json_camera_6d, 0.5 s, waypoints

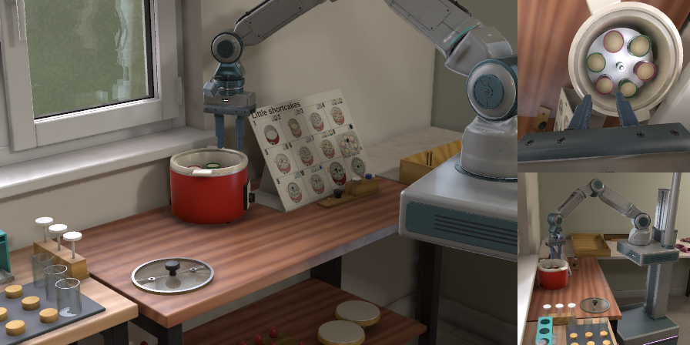R -65 -66 1838, 0 95 31, -94 -11 34, 36. Base. Camera 1343, -1 -95 -31
{"arm": {"position": [-0.065, -0.066, 1.838], "rotation": [-0.353, 0.292, -0.889, -0.936, -0.107, 0.337], "gripper": 0.036}, "base": [0.000, 0.000, 0.000]}

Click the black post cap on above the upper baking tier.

{"arm": {"position": [0.062, -0.038, 1.837], "rotation": [-0.837, 0.171, -0.519, -0.547, -0.256, 0.797], "gripper": 0.036}, "base": [0.000, 0.000, 0.000]}
